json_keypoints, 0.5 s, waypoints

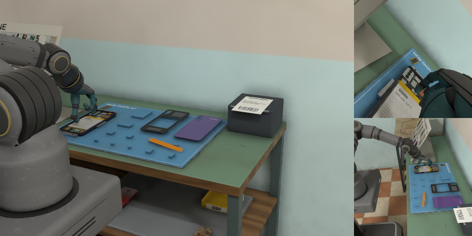R 479 231 850, 0 0 -100, 100 0 0, 39, tips 13 4 97, 12 75 98, 5 37 62. Base. Camera -392 -516 1278, 82 44 -36, 46 -89 -3
{"arm": {"points": [479.6, 231.5, 970.2, 449.9, 231.3, 850.3, 509.0, 231.3, 850.2], "thumb": [12.6, 4.0, 97.0], "index": [12.4, 74.6, 97.6], "middle": [5.2, 36.8, 62.4]}, "base": [0.0, 0.0, 0.000]}

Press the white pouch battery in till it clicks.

{"arm": {"points": [480.9, 229.8, 957.4, 450.9, 229.8, 837.5, 510.2, 230.8, 837.3], "thumb": [12.5, 4.1, 96.2], "index": [12.5, 74.9, 97.5], "middle": [5.3, 36.8, 62.3]}, "base": [-0.2, -0.1, 0.000]}
